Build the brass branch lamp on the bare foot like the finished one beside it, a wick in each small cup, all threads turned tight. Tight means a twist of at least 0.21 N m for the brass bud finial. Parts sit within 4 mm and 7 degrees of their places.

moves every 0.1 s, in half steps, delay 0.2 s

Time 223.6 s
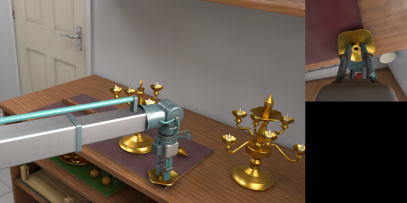C524 R521671485500600500560500420024e500614471

hold
hold
R500470500500498500500
R500434503500496500500
R497392507500490500500
R494364512500484500500
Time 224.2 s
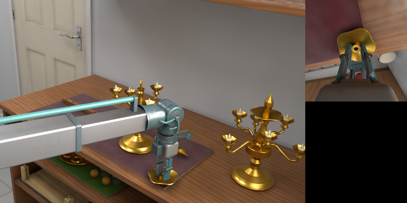C524 R521669485500600500560500420023e500610471

R490352521500478500500
R486350529500474500500
R481354540500472500500
R478358549500472500500
R474362557500474500500
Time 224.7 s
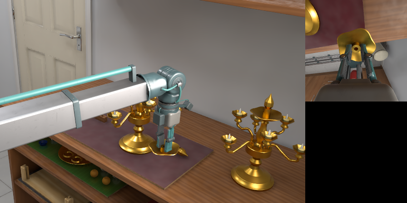C524 R519639489500600500571500430023e499582476

R471368567500474500500
R467374575500472500500
R464382584500472500500
R459390595500472500500
R453402604500474500500
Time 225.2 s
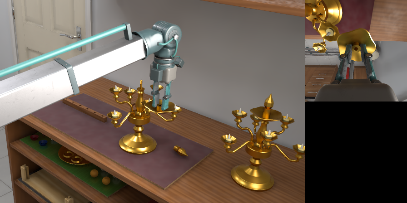C524 R513609504500600500585500447023e494556490

R448424614500474500500
R445448621501474502500
R449486616501476502500
R458518597500482500500
R471544564500488500500
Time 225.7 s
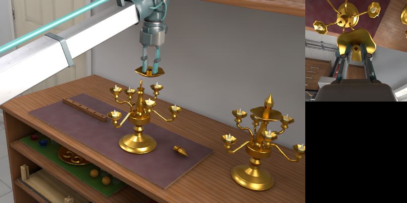C524 R502591528500600500594500466023e485542514

R484550536
R494536512
R498516504
hold
hold
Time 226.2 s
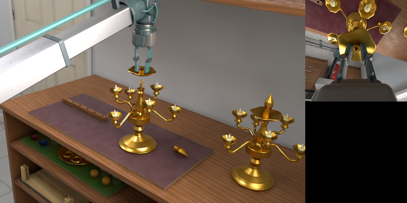C524 R497599540500600500596500473023e482549522

hold
R500504497501516502500
R500510493502530503500
R501518494504528502500
R500522497
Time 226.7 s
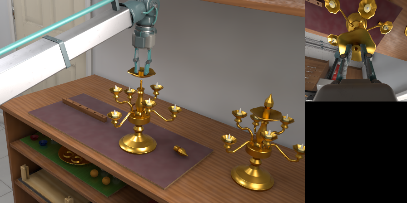C524 R497600539499600501593502462023e482550521

R499524498
R499524498
hold
R500506500
hold
